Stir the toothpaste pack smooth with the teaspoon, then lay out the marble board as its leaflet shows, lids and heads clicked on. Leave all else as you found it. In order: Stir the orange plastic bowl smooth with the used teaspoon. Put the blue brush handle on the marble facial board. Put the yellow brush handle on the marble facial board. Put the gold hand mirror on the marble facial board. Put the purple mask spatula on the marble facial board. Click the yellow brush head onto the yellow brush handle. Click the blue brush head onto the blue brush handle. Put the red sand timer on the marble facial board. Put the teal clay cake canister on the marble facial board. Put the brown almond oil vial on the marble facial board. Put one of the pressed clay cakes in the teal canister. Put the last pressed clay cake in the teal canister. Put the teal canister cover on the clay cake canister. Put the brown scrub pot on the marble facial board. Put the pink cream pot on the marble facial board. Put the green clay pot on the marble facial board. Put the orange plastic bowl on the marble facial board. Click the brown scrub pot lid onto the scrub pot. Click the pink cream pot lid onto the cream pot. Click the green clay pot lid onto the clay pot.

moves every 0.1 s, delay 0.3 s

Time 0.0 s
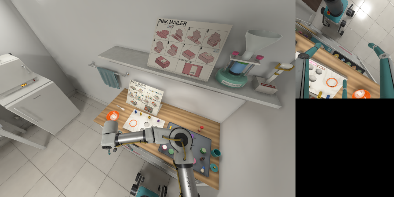C549 R446705308500600500407500536175t500404700i583548700m417548700e535619288

R500499499
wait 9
R499497499
R499493499e502507504
R499486499e503507505
R499479498501500500500e504504505
R499472498e503497502
R500466498e501492501
R500464499e501489499
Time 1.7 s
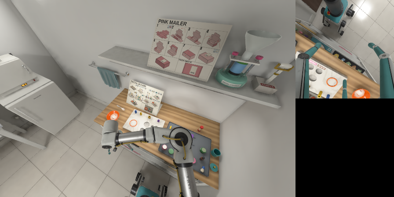C549 R447705309500600500407500536175t500404700i583548700m417548700e536621290

R500467500e500487499
R500469499e500485498
R499470499e499483498
R499468499e499481498
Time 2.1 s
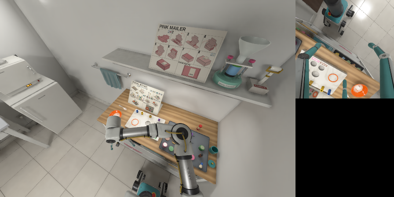C549 R450704316500600501407500536175t500404700i583548700m417548700e540628298

R500468500e499481498
R500469499e499480498
R500470499e500480498
R500471499e499481499
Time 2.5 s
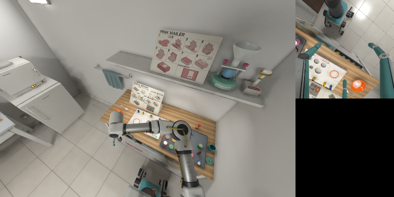C549 R452704323500600501407500536175t500404700i583548700m417548700e542632304

R500470499e499482499
R500472499e499483500
R499472499e499483500
R499471500e499483500
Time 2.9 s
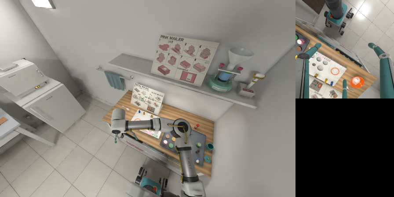C549 R454704328500600501407500536175t500404700i583548700m417548700e544635308

R499472500e499484500
R500474499499500500500e499488501
R500478499e499489502
R500483499e500494502
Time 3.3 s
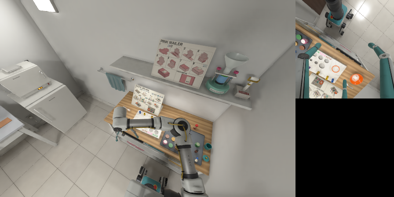C549 R455704331500600501407500536175t500404700i583548700m417548700e545639311

Re499500502
hold
hold
hold
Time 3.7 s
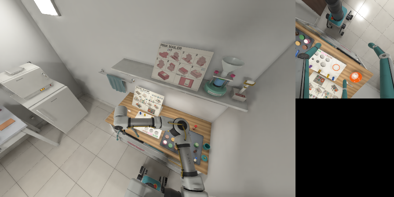C549 R456705333500600500407500536175t500404700i583548700m417548700e545643313

hold
R504503501500503500500t500503500i498499500m502499500e507494499
R510509505500507500500t500508500i493496500m507496500e513488498
R522519512500514500500t500512500i490494500m510494500e522492499
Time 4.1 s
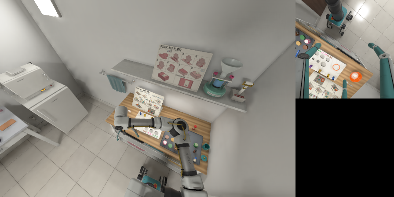C549 R456706333500600500407500536175t500404700i583548700m417548700e545646314

R532528518500521500500t500511500i490495500m510495500e530503500
R541536523500527500500t500511500i491495500m509495500
R546542526500530500500t500511500i490495500m509495500
R548544527501531500500t500511500i491494500m509494500e539528500
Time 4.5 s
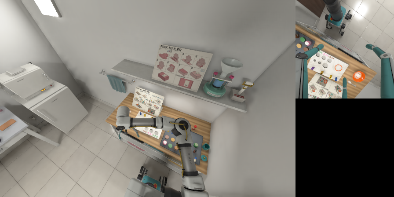C549 R460710336500600500410500544158t500415700i574543700m426543700e548643314

R549545526501531500500t500511500i491494500m509494500
R549545526500532500500t500511500i491494500m509494500
R549545527500532500500t500511500i490495500m510495500
R549545527500532500500t500511500i490495500m510495500
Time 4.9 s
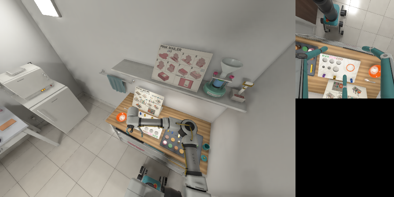C549 R474723344500600500429500570130t500429700i562536700m438536700e560648314

R548545527500532499500t500511500i490495500m510495500
R548545527500532499500t500511500i490494500m510494500
R548545528501532499500t500512500i490494500m510494500
R548545528501532500500t500512490i490494495m510494496
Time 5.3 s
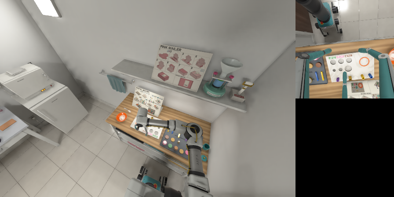C549 R489737353499600500457500590101t500444700i550529700m450529700e571657312

R549545528501532500500t500512479i490494484m510494485
R549545527501532500500t500512470i490494474m510494475
R549545527500532500500t500511479i491494475m510494474
R548544527500532500500t500511489i491495484m509495483e510524493
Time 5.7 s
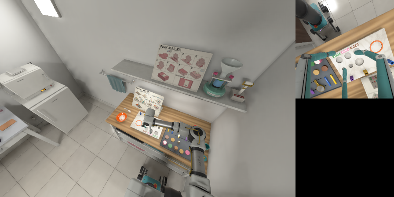C549 R505751362500600500491500600069t500461693i536521697m464521697e579666310

R548544528500532499500t500509498i491495494m508495493e507522493
R546543527501531499500m506497498
R543540525501529499500t500502499i497498498m504498498
R535533520501523500500t500508496i491495495m510494495
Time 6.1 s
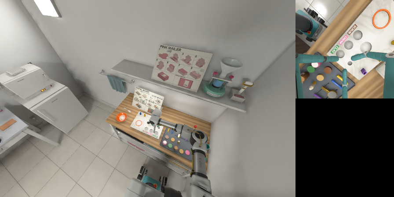C549 R520766371499600499526501597038t500476667i523513668m477513668e584674307

R525523514501517500500t500500501i499500500m501499500
R514513508t500498502i501501502m498501502
R506505503i504502503
hold
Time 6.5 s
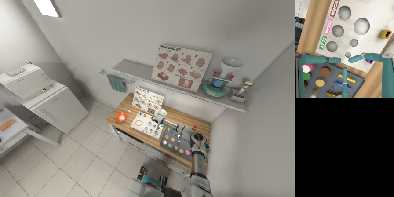C549 R533778378500600500553501585019t500484665i514508665m486508665e584681306

hold
hold
hold
hold
R498498499
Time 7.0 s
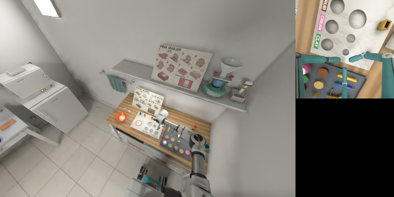C549 R536780380499600500558500581027t500480668i517510668m482510667e584683305

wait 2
R498498499 B500502500
B501507500
B503514500
B505523500
B506531500
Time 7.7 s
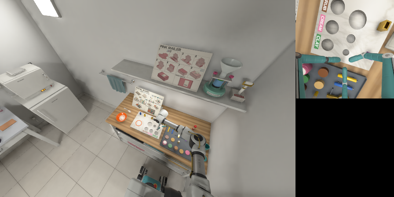C549 R535780380499600500558500582027t500480668i517510668m482510667e584683305

B508538500
B509544499
B510550499
B511556500
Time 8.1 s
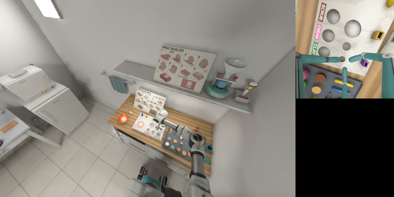C549 R533780381499600500558500581027t500480668i517510668m482510667e582683306

B512560500
B513564499
B514568499
B514571500
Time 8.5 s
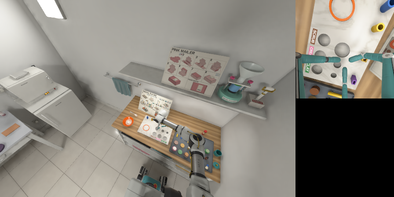C549 R533780381499600500558500582027t500480668i517510668m482510667e584683305

B514572500
B515573500
B515573499
B515572499
